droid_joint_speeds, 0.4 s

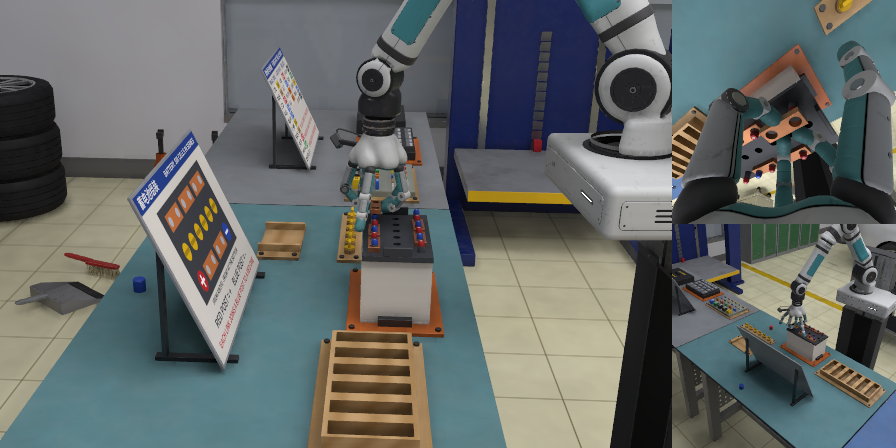R joints 27 26 122 0 31 158, 448 -196 162, 0 0 -100, -100 8 0, 21, tips 0 -19 132, 89 -29 145, 11 15 132, -11 15 132, -95 -31 143. Torso joints 774. Base. Camera 587 1311 684, -4 -94 -34, -100 4 1

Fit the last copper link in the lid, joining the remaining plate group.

[0.00, 0.13, -0.02, 0.00, -0.11, -0.01, 0.96, 0.000, 0.000, 0.000, 0.000, 0.000, 0.000, 0.000, 0.000, 0.000, 0.000, 0.000, 0.000, 0.000, 0.000, 0.000, 0.000, 0.000, 0.000, 0.000]
